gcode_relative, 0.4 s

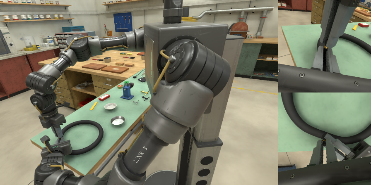R 590 -33 70, 0 0 -100, -91 42 0, 9. L 587 -25 37, 30 -92 -26, -95 -31 0, 9. Base. Camera 207 549 568, -4 -89 -46, -100 8 -5

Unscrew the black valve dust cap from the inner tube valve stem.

T1 G91 G1 X0.4 Y-0.7 Z0.2 A-0.1 B0.2 C48.2 S0.0
T2 G91 G1 X0.0 Y0.0 Z0.0 A0.0 B0.0 C0.0 S0.0
